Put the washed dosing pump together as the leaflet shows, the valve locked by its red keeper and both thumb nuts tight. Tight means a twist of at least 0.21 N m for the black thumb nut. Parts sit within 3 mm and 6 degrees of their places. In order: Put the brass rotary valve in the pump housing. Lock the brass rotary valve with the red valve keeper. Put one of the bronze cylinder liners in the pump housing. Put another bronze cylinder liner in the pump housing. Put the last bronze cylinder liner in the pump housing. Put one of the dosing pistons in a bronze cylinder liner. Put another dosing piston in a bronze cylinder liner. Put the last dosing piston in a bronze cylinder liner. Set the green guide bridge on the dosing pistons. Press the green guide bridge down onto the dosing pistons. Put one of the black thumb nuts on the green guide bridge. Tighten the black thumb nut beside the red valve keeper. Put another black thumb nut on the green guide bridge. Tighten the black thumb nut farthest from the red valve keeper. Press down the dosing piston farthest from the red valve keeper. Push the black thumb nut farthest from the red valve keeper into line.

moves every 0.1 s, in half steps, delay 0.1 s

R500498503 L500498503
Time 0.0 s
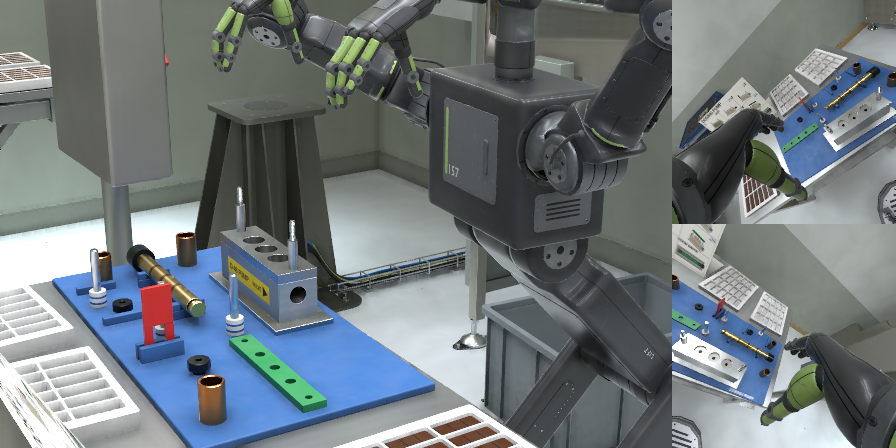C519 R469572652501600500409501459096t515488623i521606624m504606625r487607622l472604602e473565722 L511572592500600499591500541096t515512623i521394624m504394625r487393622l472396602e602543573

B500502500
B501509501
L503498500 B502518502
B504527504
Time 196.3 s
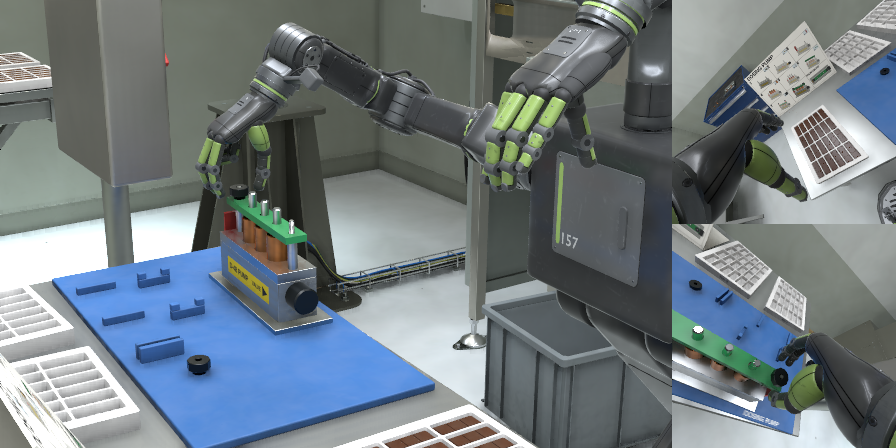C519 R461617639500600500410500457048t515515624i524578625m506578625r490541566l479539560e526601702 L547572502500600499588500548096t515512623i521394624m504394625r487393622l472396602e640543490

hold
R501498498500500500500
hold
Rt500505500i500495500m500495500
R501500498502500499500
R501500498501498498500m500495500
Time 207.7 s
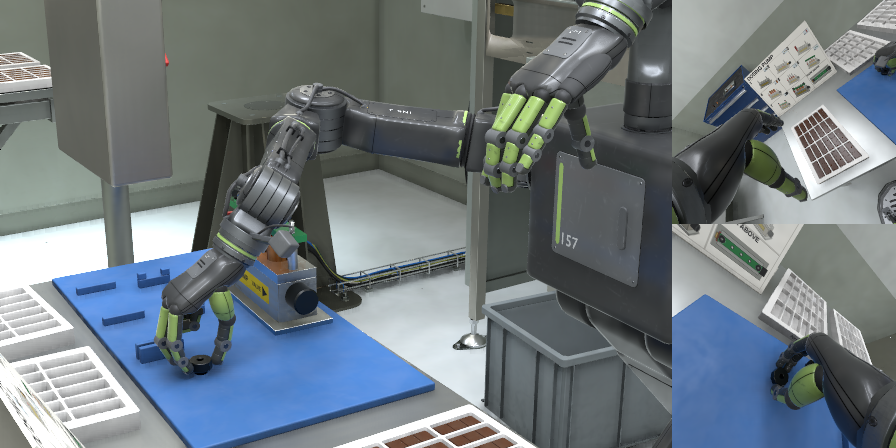C519 R452651559499600500408499460025t515524624i524564626m507564626r490540566l479539560e490593644 L547572502500600499588500548096t515512623i521394624m504394625r487393622l472396602e640543490

Rt501508498i500499499m500497498r500501498l500501499
Rt501512498i499498499m500495499r500500497l501500497
Rt501508499m500496499
Ri499496499r500500497l501500497
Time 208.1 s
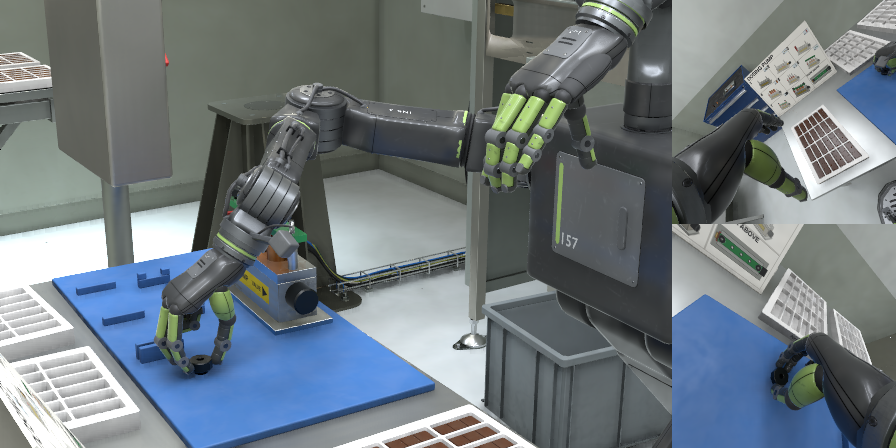C519 R452651559499600500408500460024t515525624i524564625m507564625r490541564l479539558e490593644 L547572502500600499588500548096t515512623i521394624m504394625r487393622l472396602e640543490

Rr500500497l500500497
Rt500508498
Rm499496498r500500497l500500498
Rl500501498
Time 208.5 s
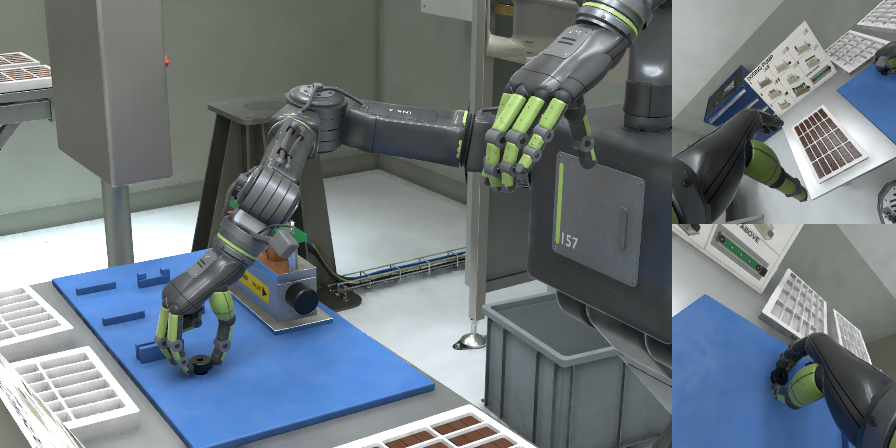C519 R452651559499600500408500460024t515525624i523564625m507564625r490540561l479539555e490593644 L547572502500600499588500548096t515512623i521394624m504394625r487393622l472396602e640543490

Rr500501497l500501498
Rm500496499l500501498
Rt500509498i500495499r500501498
Rl500501499
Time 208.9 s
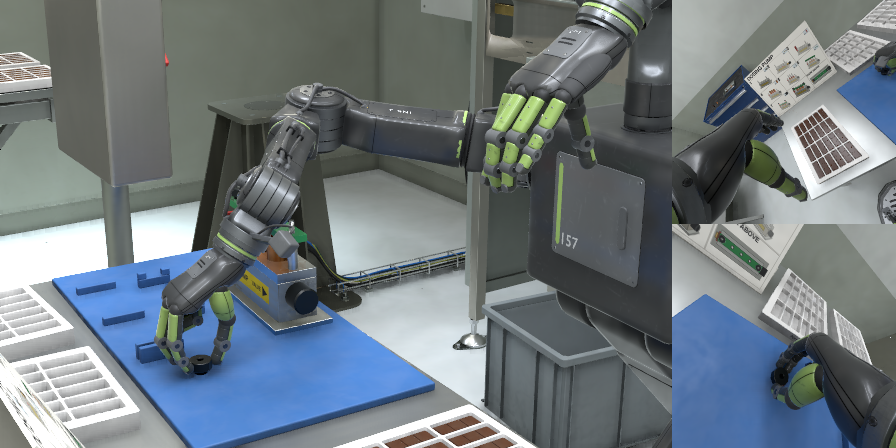C519 R452651559499600500408500460024t515525624i523564625m506564625r490541558l479540552e490593644 L547572502500600499588500548096t515512623i521394624m504394625r487393622l472396602e640543490

R501494502m500495498r499501499l500501499
R503476503t501510498
R507456509r499501499
R523438529500494500500r500501499
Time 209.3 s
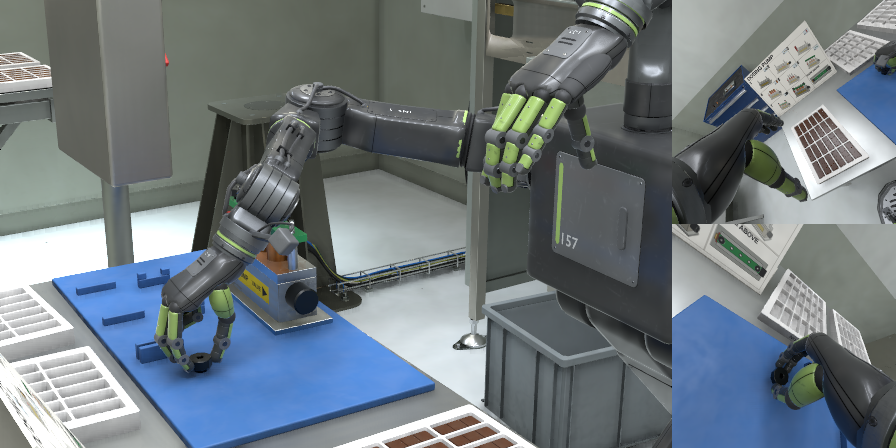C519 R452649560500600500408500460023t515525624i524564625m506564625r490542557l478541551e490592644 L547572502500600499588500548096t515512623i521394624m504394625r487393622l472396602e640543490

R540426551500486500500r500502499e518468563
R550424567500484500500i499495498e526466576
R553426570500484500500
R552426570502482499500
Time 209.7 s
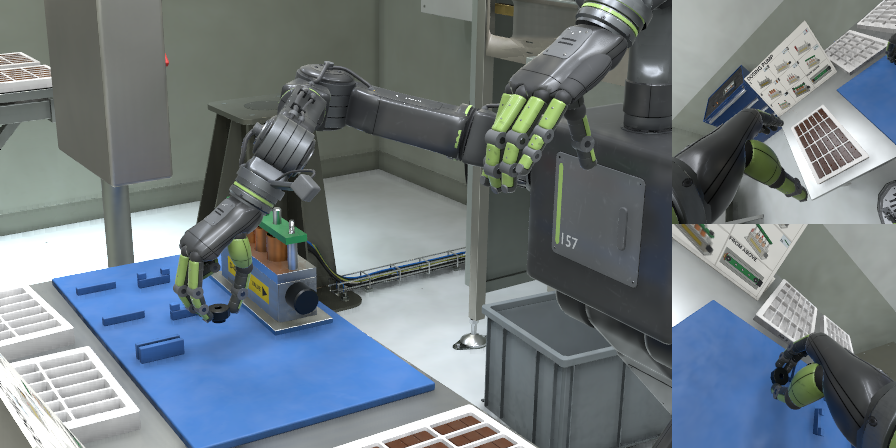C519 R460634569499600499412499453023t515526624i524564625m506564625r490543556l478541551e494586656 L547572502500600499588500548096t515512623i521394624m504394625r487393622l472396602e640543490

R551426569502482499500
R553428568501484498500
R555428569499484498500
R558436573500482500500
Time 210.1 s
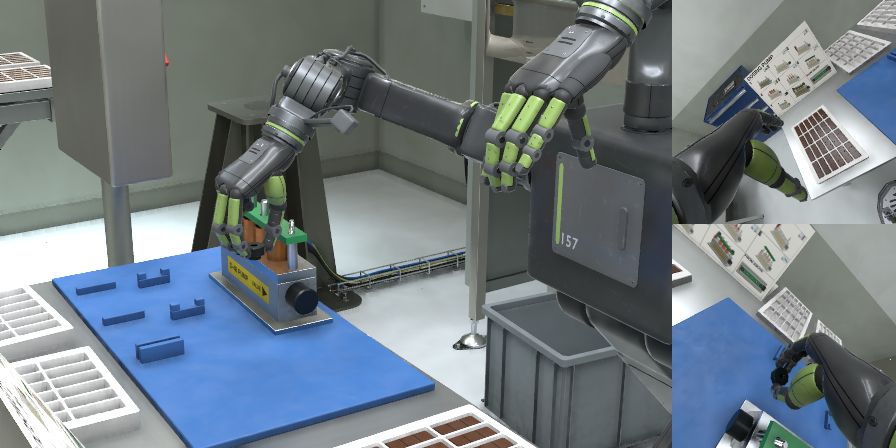C519 R471619584499600499418499442023t515525624i524564625m506564625r490543556l478541551e502584672 L547572502500600499588500548096t515512623i521394624m504394625r487393622l472396602e640543491

R556452573502482499500
R540482551501488498500
R519508522501494498500
R506512505
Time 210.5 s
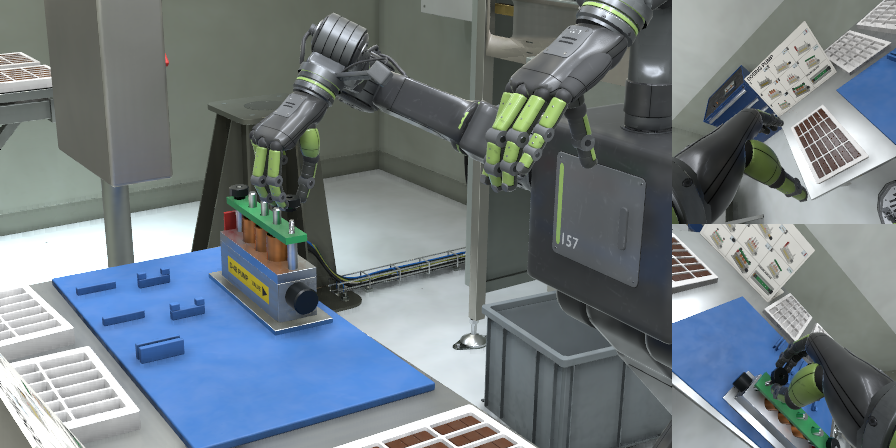C519 R482609598499600499425498434023t515525624i524564625m506564625r490543556l478541551e510586685 L547572502500600499588500548096t515512623i521394624m504394625r487393622l472396602e640543490

hold
hold
hold
hold
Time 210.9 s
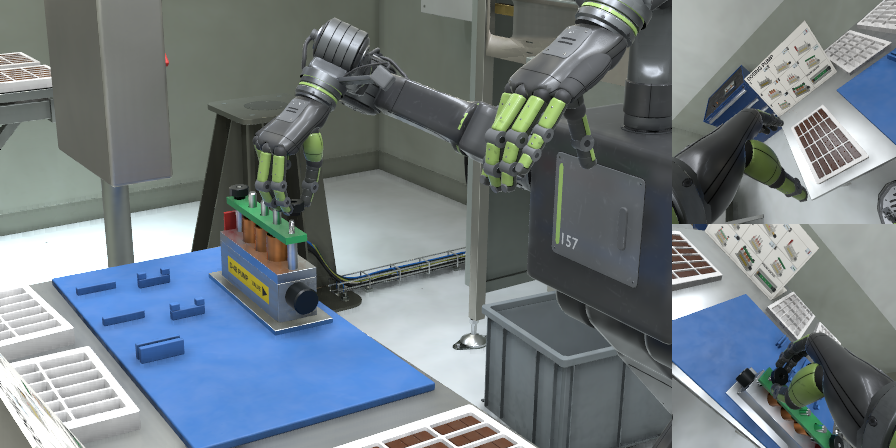C519 R482611598500600499426499433023t515525624i524564625m506564625r490543556l478541551e510587686 L547572502500600499588500548096t515512623i521394624m504394625r487393622l472396602e640543491

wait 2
R499498498
hold
R501498498
hold
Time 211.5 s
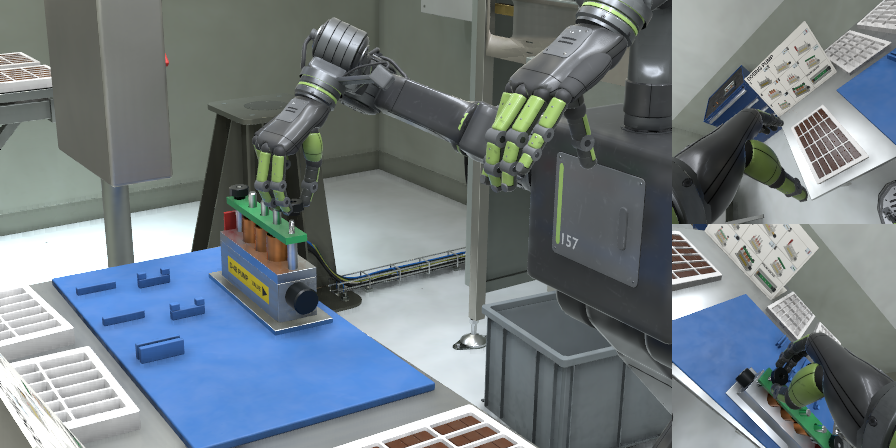C519 R482611598500600499426499433023t515525624i524564625m506564625r490543556l478541551e510587686 L547572502500600499588500548096t515512623i521394624m504394625r487393622l472396602e640543491

hold
R500500500
R499502498502498501500
R497506497505500503500
R497508497504500501500e498490494
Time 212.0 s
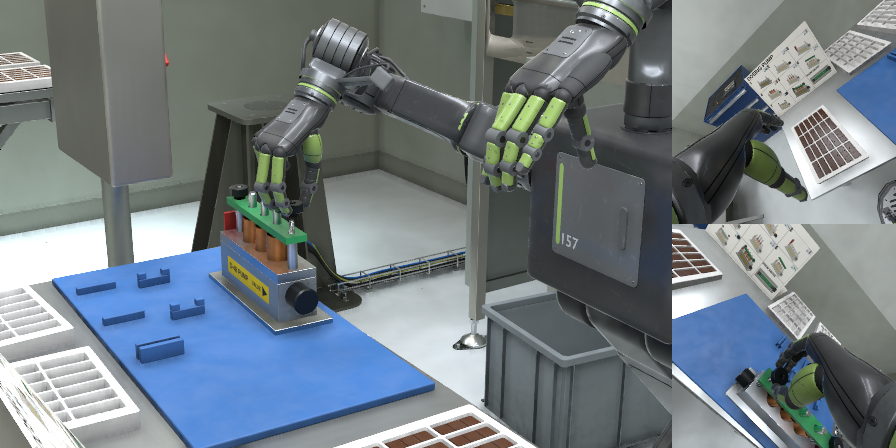C519 R482611598499600500426500432023t515525624i524564625m506564625r490543556l478541551e510587686 L547572502500600499588500548096t515512623i521394624m504394625r487393622l472396602e640543491

R499508498
R502506499502500501500
R502508499
R502508499500500500500
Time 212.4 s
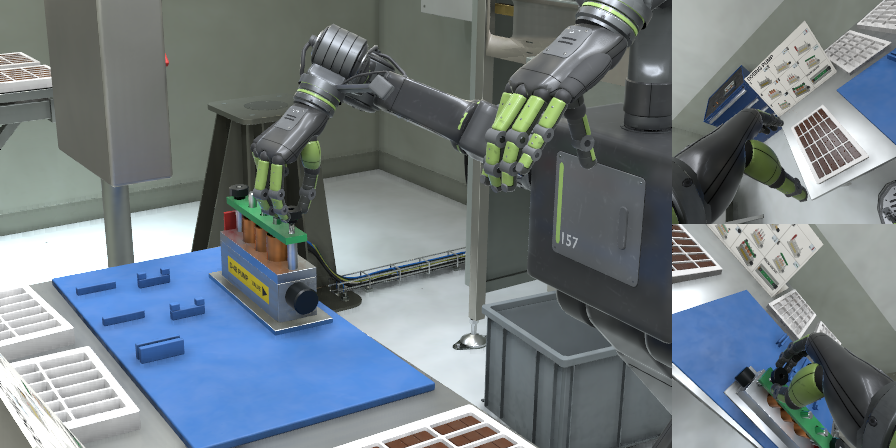C519 R481613598499600503426501432023t515525624i524564625m506564625r490543556l478541551e509586685 L547572502500600499588500548096t515512623i521394624m504394625r487393622l472396602e640543490

R500508500
R500508500
R502508499
R502508499
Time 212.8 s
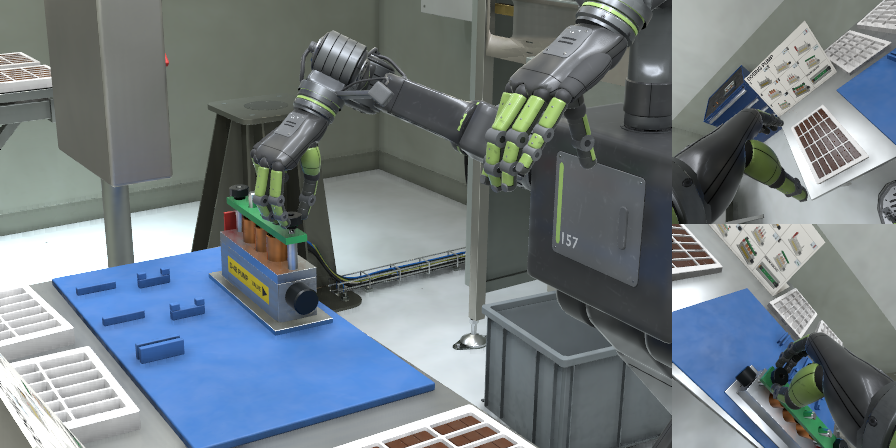C519 R481616598499600502426501432023t515525624i524564625m506563625r490543556l478541551e509587685 L547572502500600499588500548096t515512623i521394624m504394625r487393622l472396602e640543490

R502508499
R502498499
hold
hold
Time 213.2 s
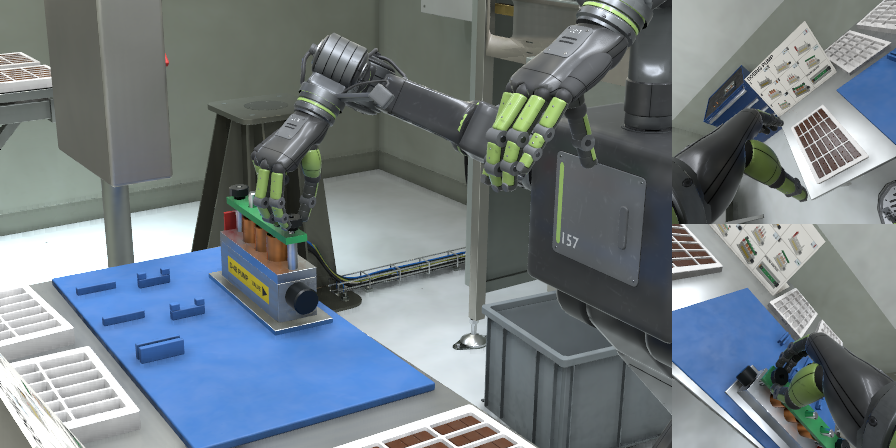C519 R481616598499600502426501433023t515525624i524564625m506563625r490543556l478541551e510588686 L547572502500600499588500548096t515512623i521394624m504394625r487393622l472396602e640543490

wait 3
Rt501509498i499496499m500496499
Rt500504500i500498500m500498500
Rt500499500i500501500m500501500
Rt500497500i500503500m500503500
Rt500495500i500505500m500505500
Rt500489500i500513500m500515500r500498503l500500502
Rt500492500m500512500r500499503l500499503
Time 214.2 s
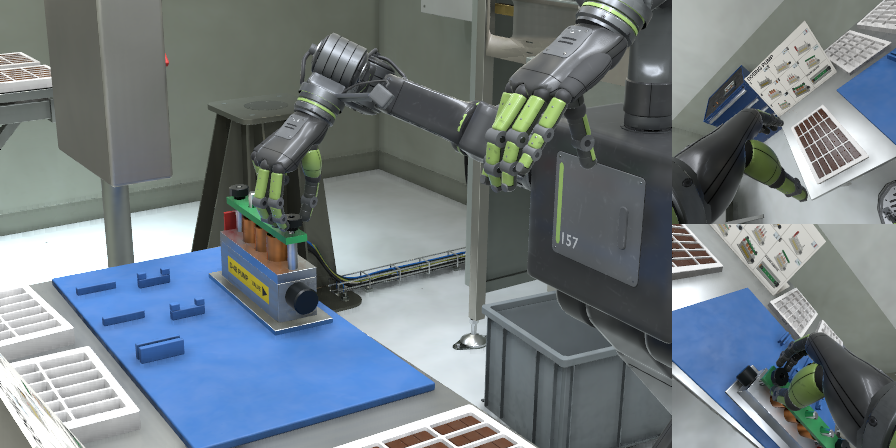C519 R481616598499600502426501432031t515521624i524568625m506567625r490543556l478541551e510588685 L547572502500600499588500548096t515512623i521394624m504394625r487393622l472396602e640543490

Rt500495500r500498506l501498506
Rr500499503
Rr500497504l500500503
Rt500501500r500498503l500500502
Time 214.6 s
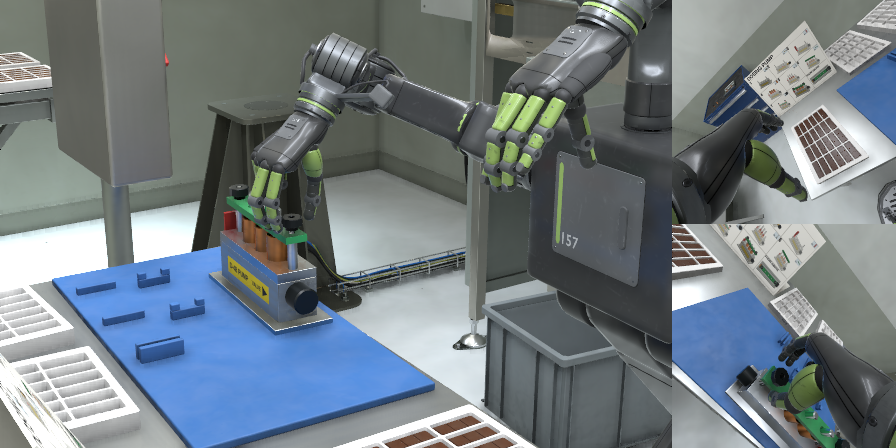C519 R481616598499600502426501432048t515515624i524578625m506578625r490541561l479539557e510588685 L547572502500600499588500548096t515512623i521394624m504394625r487393622l472396602e640543490

Rr500499503l500500502
Rl501499502
R497498497r500501502
R493498491498500499500
R491500490
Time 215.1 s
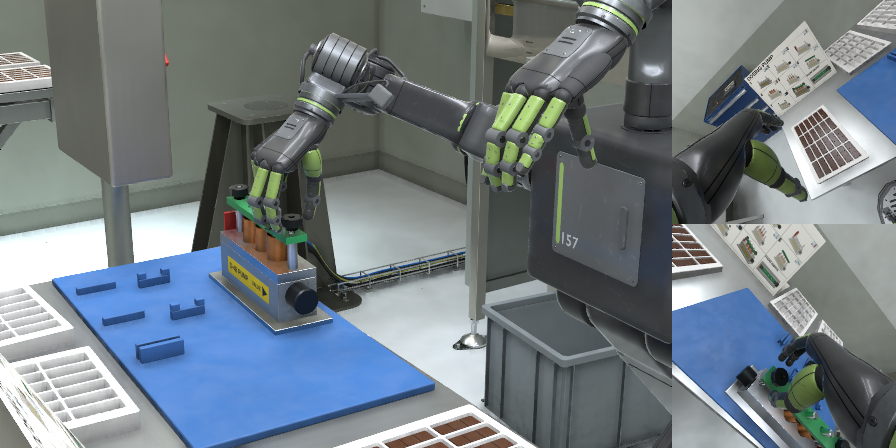C519 R481616597499600502426501432048t515515624i524578625m506578625r490540565l479539559e509587685 L547572502500600499588500548096t515512623i521394624m504394625r487393622l472396602e640543490

R491498490498500499500
R494498487
R497498484498500501500
R499498484
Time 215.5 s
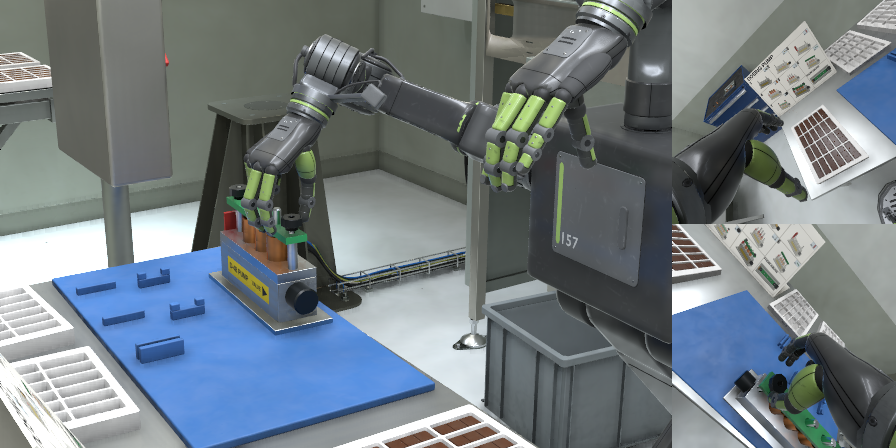C519 R479616595500600501426501432051t514512624i524578625m506578625r490540566l479539559e508587684 L547572502500600499588500548096t515512623i521394624m504394625r487393622l472396602e640543490

R499498484t502506500
R499498484t503508500
R497498484t503510499
R494500485t502511499
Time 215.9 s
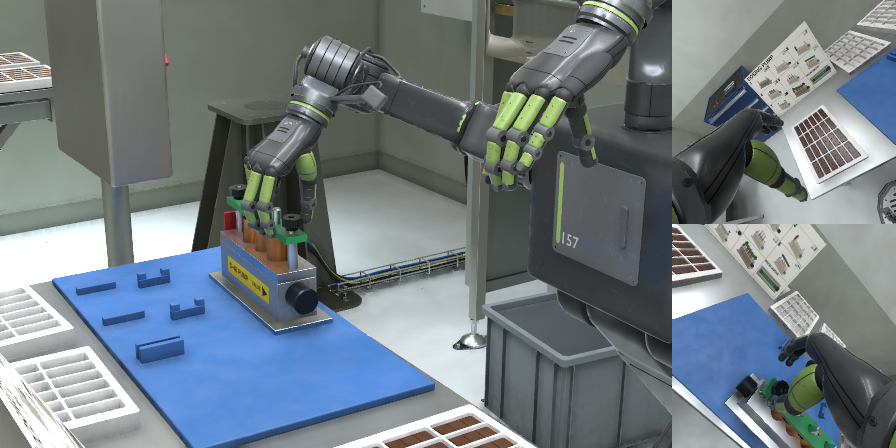C519 R480616593500600500426500432054t515509625i524578625m506578625r490540566l479539559e507586682 L547572502500600499588500548096t515512623i521394624m504394625r487393622l472396602e640543490

R492500486t501512499
R488498489t498511499
R487498491t497509499
R486498494t496507499
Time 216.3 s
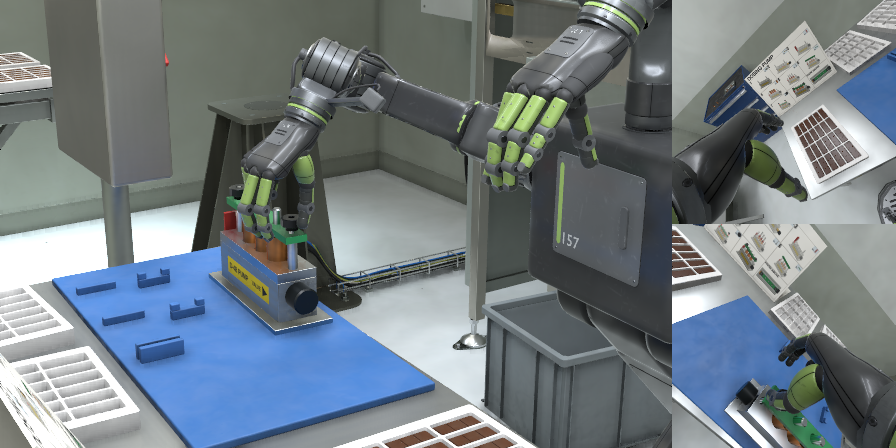C519 R478616590500600500426500432047t519516624i524578625m506578625r490540566l479539559e505585679 L547572502500600499588500548096t515512623i521394624m504394625r487393622l472396602e640543490

R486500496t495504500
R487500498t495500500
R490498501t496498501
R490498503t497496501
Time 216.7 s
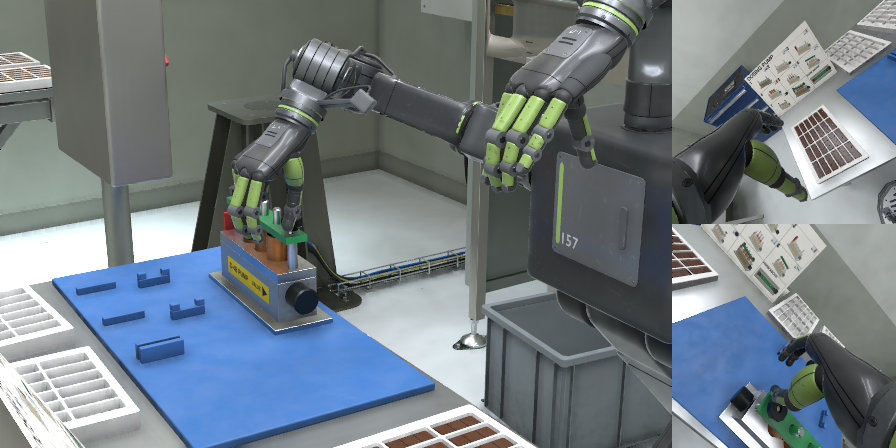C519 R475616588500600500426500432040t516523624i524578625m506578625r490540566l479539559e504585678 L547572502500600499588500548096t515512623i521394624m504394625r487393622l472396602e640543490

R491498505t498495501
R491500507t499494500
R492500509t499494500
R495498512t499493500
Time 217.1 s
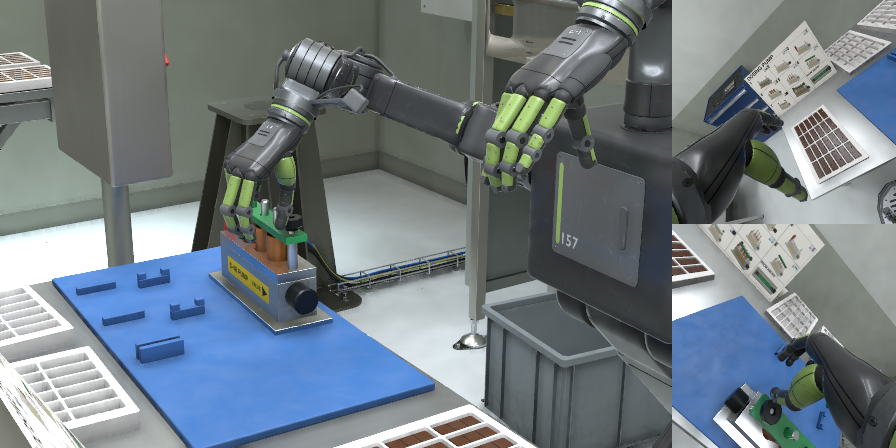C519 R473616589500600500426500432043t514520624i524578625m506578625r490540566l479539559e504586678 L547572502500600499588500548096t515512623i521394624m504394625r487393622l472396602e640543490

R498498515t499493500
R501500516t499492500
R502500516t499491500
R507500517t499489501
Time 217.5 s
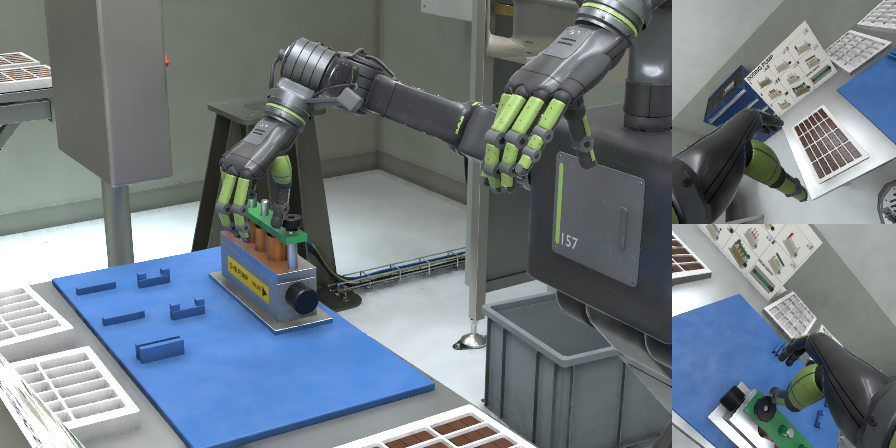C519 R471616591500600500426500433043t515521624i524578625m506578625r490540566l479539559e505587679 L547572502500600499588500548096t515512623i521394624m504394625r487393622l472396602e640543490

R511500516t499488501
R515500515t500486501
R516500512t502485501
R517500510
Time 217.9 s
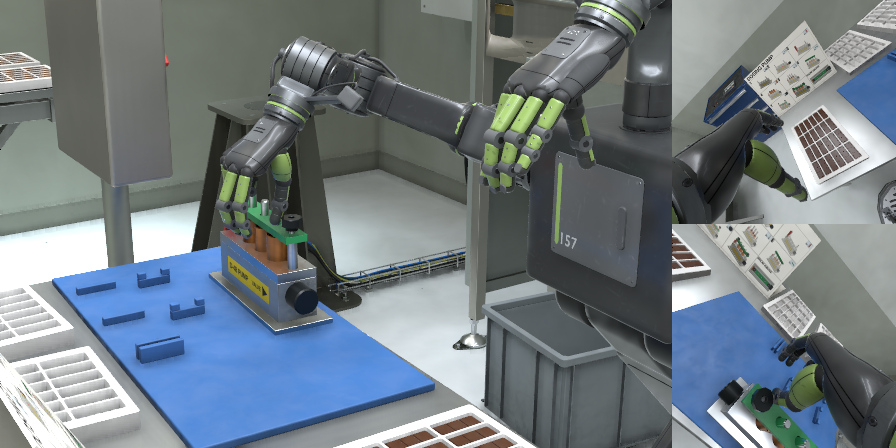C519 R472616594500600500426500433044t511519624i524578625m506578625r490540566l479539559e506588682 L547572502500600499588500548096t515512623i521394624m504394625r487393622l472396602e640543490

R519500507t506489500
R520498503t507494500
R518498499t507498500
R516498497t505503500
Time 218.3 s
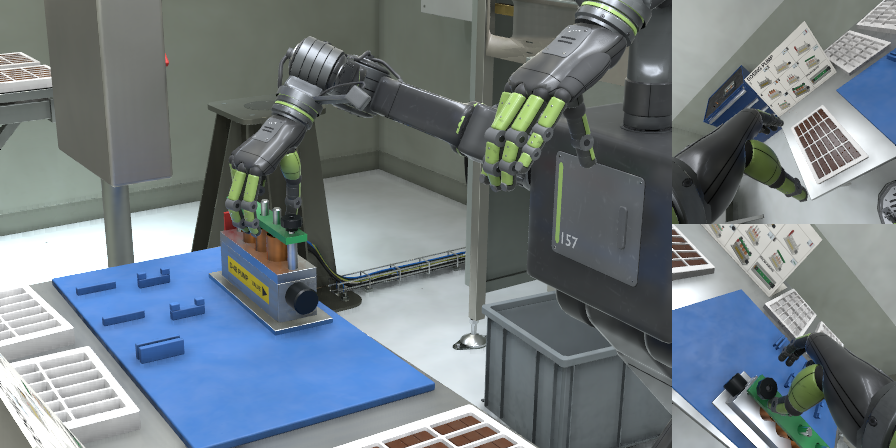C519 R475617596500600500426500432058t513505624i524578625m506578625r490540566l479539559e508588684 L547572502500600499588500548096t515512623i521394624m504394625r487393622l472396602e640543490

R513498496t504505500
R511498495t503507500
R510498493t501508500
R510498491t501509500
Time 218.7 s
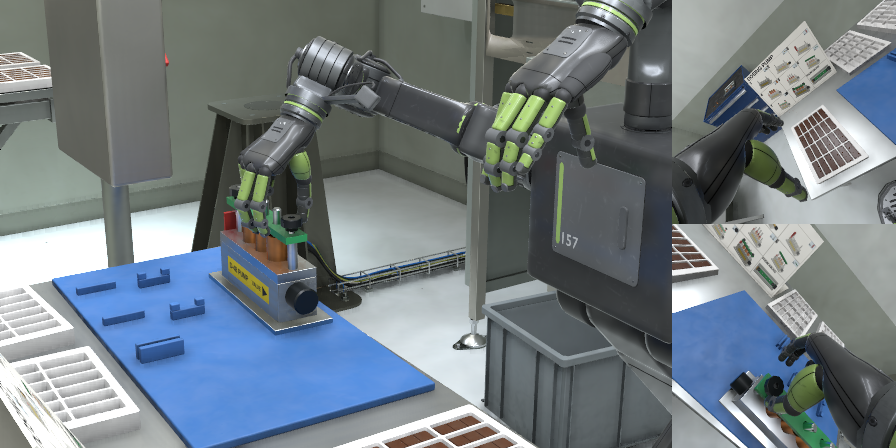C519 R477617595500600500426500432056t517507624i524578625m506578625r490540566l479539559e508588684 L547572502500600499588500548096t515512623i521394624m504394625r487393622l472396602e640543490

R509498489t501509500
R506498486t501510500
R504498484t501510500e495490489
R499498484t501511499e495490491
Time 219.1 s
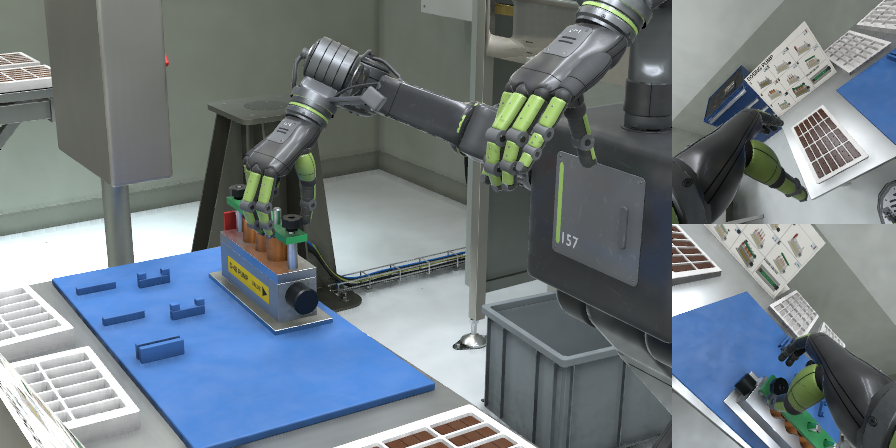C519 R479617594500600500426500432053t516510624i524578625m506578625r490540566l479539559e507588683 L547572502500600499588500548096t515512623i521394624m504394625r487393622l472396602e640543490

R496498485t501511499e495490489
R492498486t500512499
R490498486t498511499
R488500489t496510499
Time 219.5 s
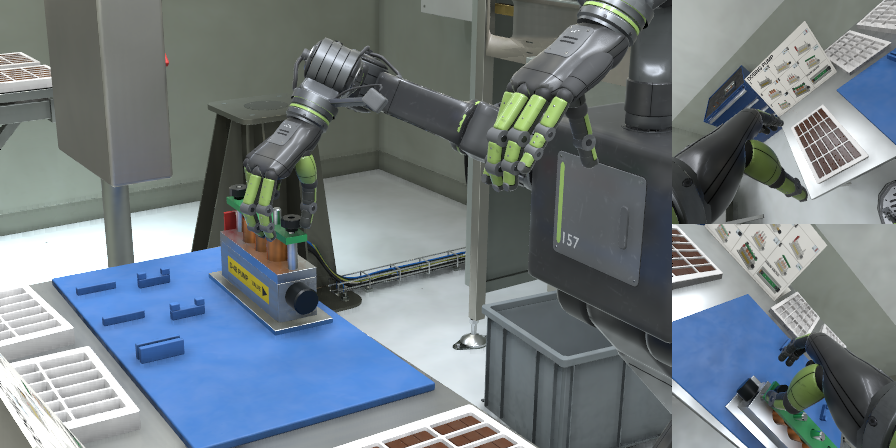C519 R479617591500600500426500432049t519514624i524578625m506578625r490540566l479539559e506586680 L547572502500600499588500548096t515512623i521394624m504394625r487393622l472396602e640543490

R487500491
R486498494t495504500
R486498496t495501500
R487500499t495497500
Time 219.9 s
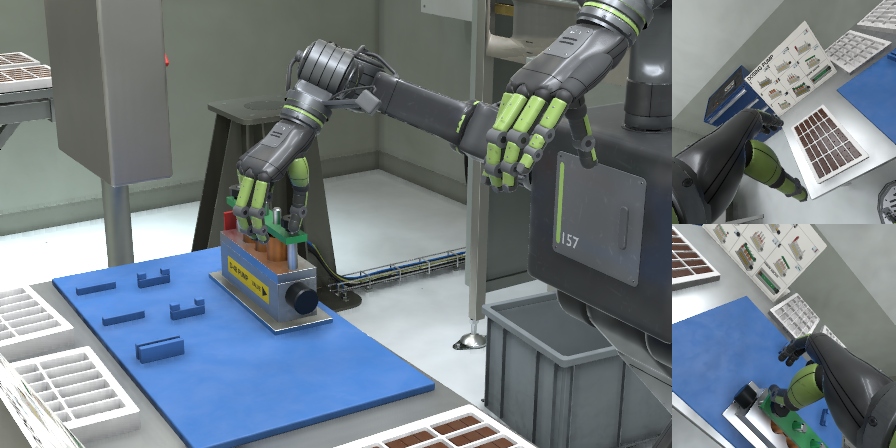C519 R477617588500600500426500433040t517523624i524578625m506578625r490540566l479539559e505585678 L547572502500600499588500548096t515512623i521394624m504394625r487393622l472396602e640543490

R488500501t497495500
R488498503t497494500
R491500505t497493500
R492500509t498493500
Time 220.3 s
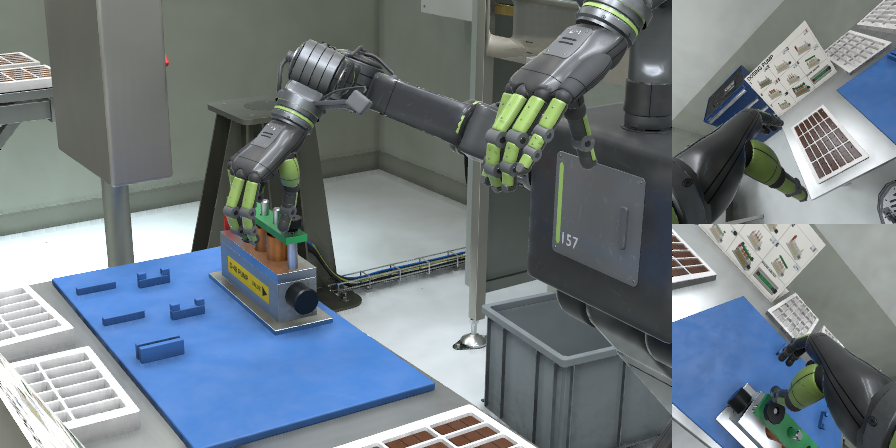C519 R474617588500600500426500432042t514522624i524578625m506578625r490540566l479539559e504585678 L547572502500600499588500548096t515512623i521394624m504394625r487393622l472396602e640543490

R493500510t499493501
R496500509t499492501
Rt498492501
Rt498491500
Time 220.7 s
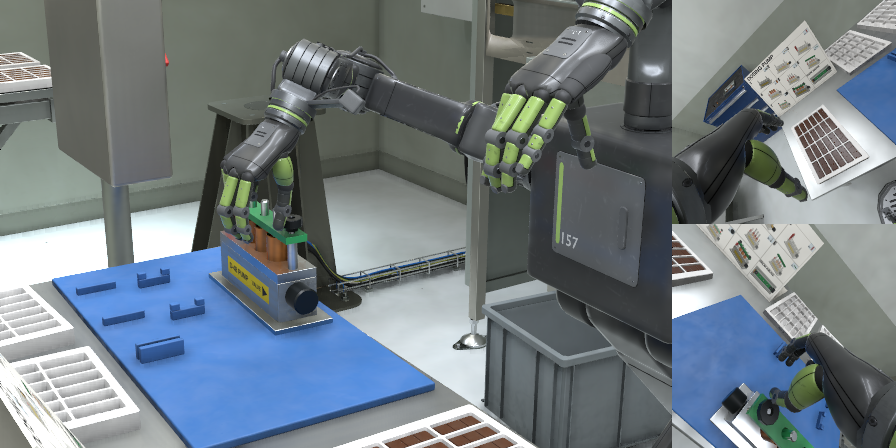C519 R472617589500600500426500433044t515519624i524578625m506578625r490540566l479539559e505586678 L547572502500600499588500548096t515512623i521394624m504394625r487393622l472396602e640543490

Rt498491500
Rt498490500
R503500510t498490500
R502500514t498489500
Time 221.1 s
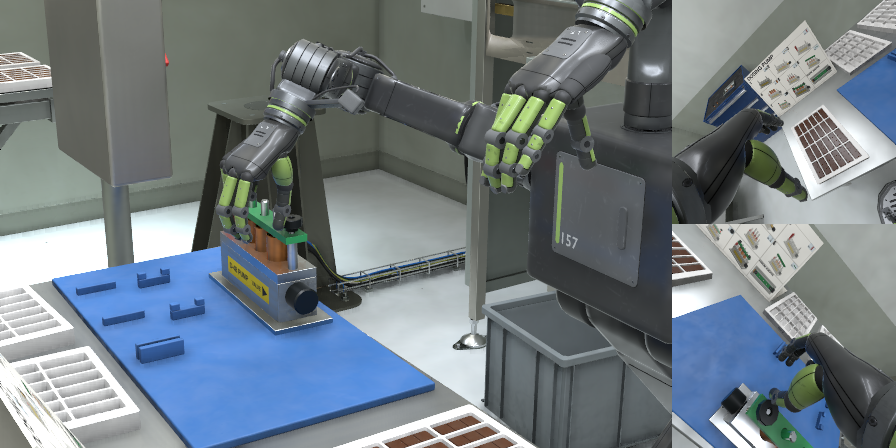C519 R472617589500600500426500433045t515519624i524578625m506578625r490540566l479539559e505586678 L547572502500600499588500548096t515512623i521394624m504394625r487393622l472396602e640543490

R503500518t497488500
R505500517
R509502518t498486500
R513502517t499485500
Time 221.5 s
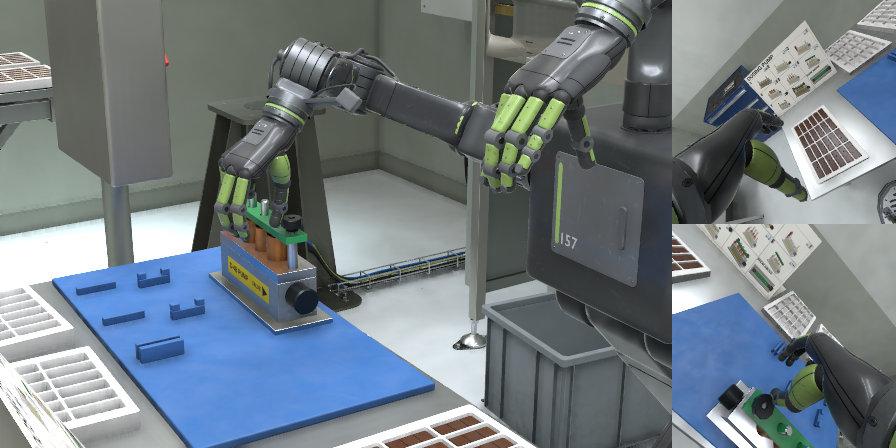C519 R471617592499600500426500433044t513519624i524578625m506578625r490540566l479539559e506587680 L547572502500600499588500548096t515512623i521394624m504394625r487393622l472396602e640543490

R515502515t502484501
R515500510t505487501
R517498508t507492500
R518498503t507498500
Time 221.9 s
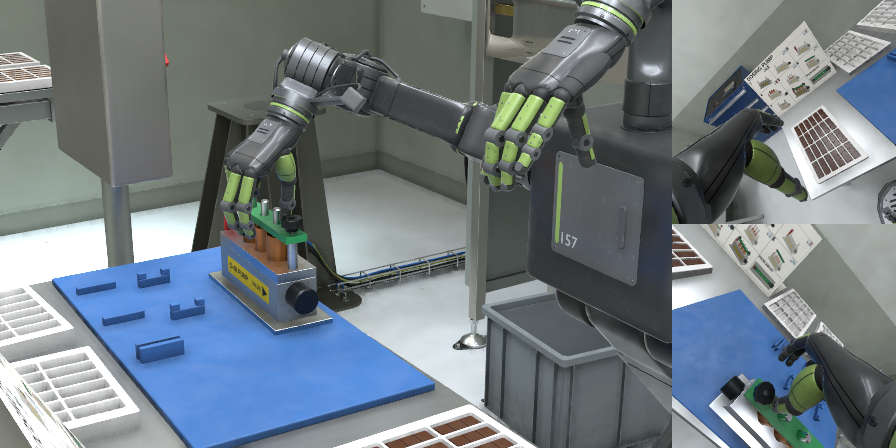C519 R473617595500600500426500432057t510506624i524578625m506578625r490540566l479539559e507588683 L547572502500600499588500548096t515512623i521394624m504394625r487393622l472396602e640543490

R517498501t506502500
R515498500t504505501
R514498498t504507501
R513496496t504509500
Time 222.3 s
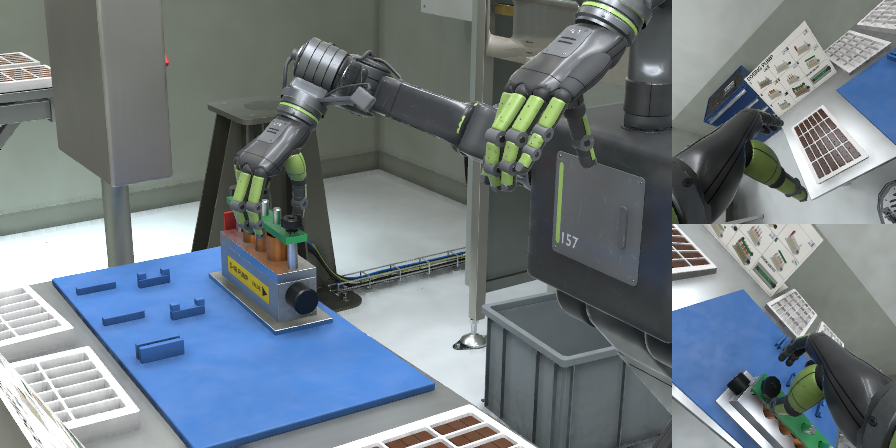C519 R476617596500600500426500432058t515505624i524578625m506578625r490540566l479539559e508588684 L547572502500600499588500548096t515512623i521394624m504394625r487393622l472396602e640543490

R513498494t503510500
R510498493t502510500
R509498489t503510500
R506498486t503510499
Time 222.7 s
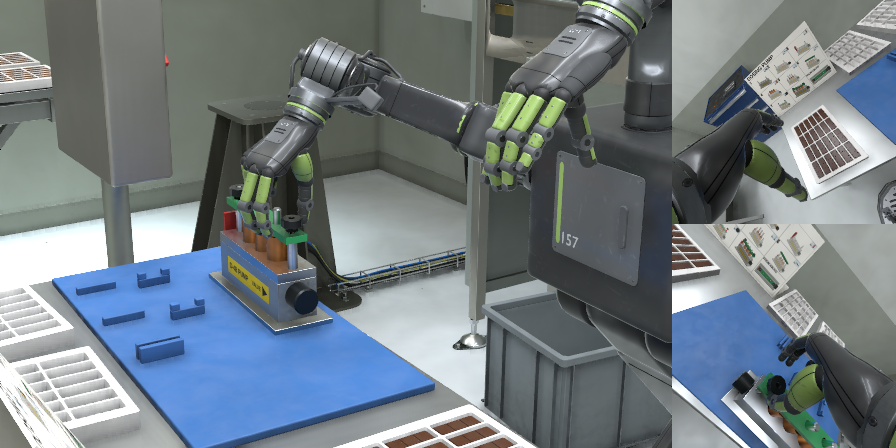C519 R478617595500600500426500432053t515510625i524578625m506578625r490540566l479539559e508588684 L547572502500600499588500548096t515512623i521394624m504394625r487393622l472396602e640543490

R504498484t503511499
R501498483
R499498484t501512499
R496498485t499512499
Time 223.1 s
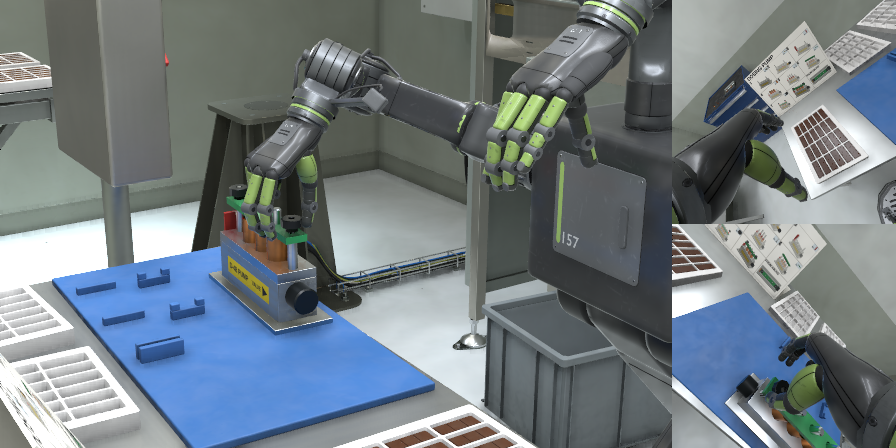C519 R480617592500600500426500432051t518512624i524578625m506578625r490540566l479539559e507587682 L547572502500600499588500548096t515512623i521394624m504394625r487393622l472396602e640543490

R492498486
R490500486t497509499
R489500491t496506499
R488500493t495503500
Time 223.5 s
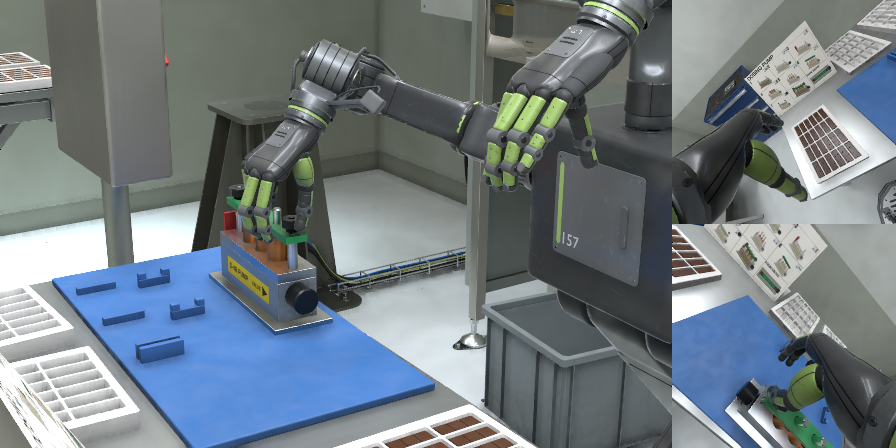C519 R478617589500600500426500432042t519521624i524578625m506578625r490540566l479539559e505586680 L547572502500600499588500548096t515512623i521394624m504394625r487393622l472396602e640543490

R486500496t494500500
R487500498t495497500
R487500499t495496500
R488498501t495495500
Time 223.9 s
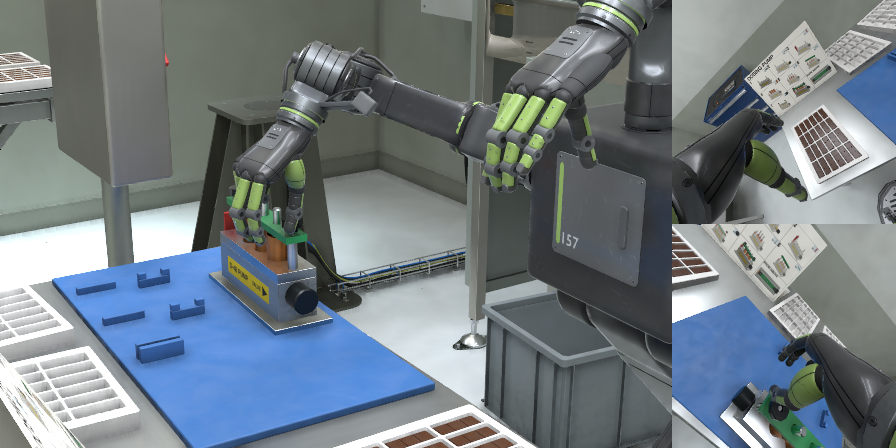C519 R476617588500600501426500432041t517522624i524578625m506578625r490540566l479539559e504586678 L547572502500600499588500548096t515512623i521394624m504394625r487393622l472396602e640543490

R487498506t495495500
R488500508t495494500e506494507
R490500509t495493500e507496509
R493500512
